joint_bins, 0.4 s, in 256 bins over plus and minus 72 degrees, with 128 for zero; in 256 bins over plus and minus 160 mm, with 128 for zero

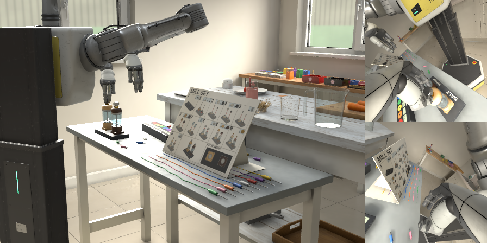R joints 97 55 -95 119 -59 98 40, 366 -181 262, 0 0 -100, -79 -62 0, 38, tips 14 23 134, 25 78 135, 7 78 135, -11 43 71. L joints 83 50 -81 104 128 -69 -79, 530 86 169, 0 -1 -100, 75 67 0, 19, tips 16 -33 134, 25 -67 135, 7 -68 134, -11 -44 64. Torso joints 725. Base. Camera -1281 -1116 529, 89 39 -22, 40 -92 0

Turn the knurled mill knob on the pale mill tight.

128 128 128 128 128 128 128 94 128 128 128 128 128 128 128 128 128 128 128 128 129 124 128 124 129 117 115 7 128 125 126 128 129 127 128 129 128 128 127 126 128 128 128 128
